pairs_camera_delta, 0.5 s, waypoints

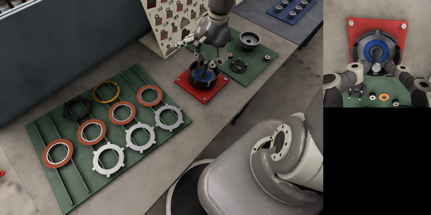R 169 -178 726, 2 50 87, -71 -61 36, 25, tips 0 -25 176, 30 125 157, 0 23 178, -30 125 157. Base. Camera 670, -2 -50 -86

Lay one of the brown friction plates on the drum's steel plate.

position x=-70 y=+19 z=-47 rotation rx=-0.2 ry=+0.5 rz=+1.0 grip=-1 thumb thumb_x=+0 thumb_y=+0 thumb_z=+0 index index_x=+0 index_y=+0 index_z=+0 middle middle_x=+0 middle_y=+0 middle_z=-1 ring ring_x=+0 ring_y=+0 ring_z=+0 | base forward=+0 left=+0 turn_left=+0.0
